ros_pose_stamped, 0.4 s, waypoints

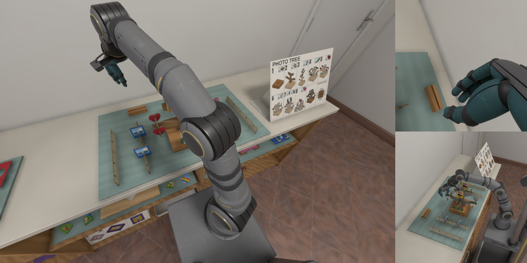R 526 194 298, 6 -8 -99, 88 48 2, 18, tips 13 24 105, 18 54 106, 3 54 105. Base. Head -23 51. Camera 10 129 577, 58 -25 -78, -39 -92 0
pose: {position: {x: 0.5263, y: 0.1943, z: 0.2979}, orientation: {x: 0.512, y: 0.858, z: -0.019, w: 0.047}}
gripper: {position: 0.0175}
thumb: {thumb_x: 0.0130, thumb_y: 0.0243, thumb_z: 0.1051}
index: {index_x: 0.0179, index_y: 0.0544, index_z: 0.1058}
middle: {middle_x: 0.0035, middle_y: 0.0544, middle_z: 0.1054}
base: {forward: 0.0000, left: 0.0000, turn_left: 0.000}
head: {pan: -0.405, tilt: 0.888}

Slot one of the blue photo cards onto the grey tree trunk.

pose: {position: {x: 0.4250, y: 0.2189, z: 0.1775}, orientation: {x: 0.663, y: 0.749, z: -0.006, w: 0.010}}
gripper: {position: 0.0178}
thumb: {thumb_x: 0.0131, thumb_y: 0.0240, thumb_z: 0.1051}
index: {index_x: 0.0179, index_y: 0.0549, index_z: 0.1059}
middle: {middle_x: 0.0035, middle_y: 0.0551, middle_z: 0.1054}
head: {pan: -0.403, tilt: 0.887}
